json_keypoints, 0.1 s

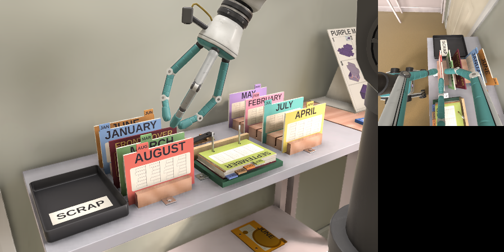R 421 -15 939, 11 53 -84, 85 -49 -20, 21, tips 0 -17 199, 15 9 200, -14 9 199. Base. Camera -93 255 1144, 81 -47 -35, -51 -86 -2
{"arm": {"points": [408.0, -78.5, 1039.9, 403.3, -4.7, 943.1, 438.2, -24.8, 934.8], "thumb": [0.0, -17.0, 199.5], "index": [14.5, 8.8, 199.5], "middle": [-14.3, 8.9, 199.1]}, "base": [0.0, 0.0, 0.000]}

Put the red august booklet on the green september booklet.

{"arm": {"points": [422.3, -53.8, 1047.3, 409.6, 2.9, 940.3, 447.4, -12.4, 935.6], "index": [14.7, 8.8, 199.5], "middle": [-14.4, 8.8, 199.0]}}
